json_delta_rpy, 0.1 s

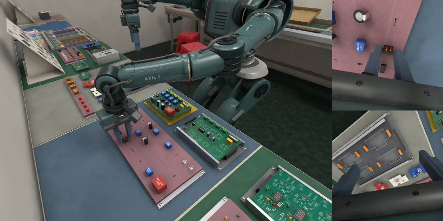R 485 -22 205, 0 0 -100, 0 100 0, 110. L 608 353 32, 1 -1 -100, 94 34 1, 25. Base. Camera 572 768 454, -20 -75 -63, -96 29 -4

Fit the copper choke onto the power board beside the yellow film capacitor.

{"left": {"grip": 0.10}}
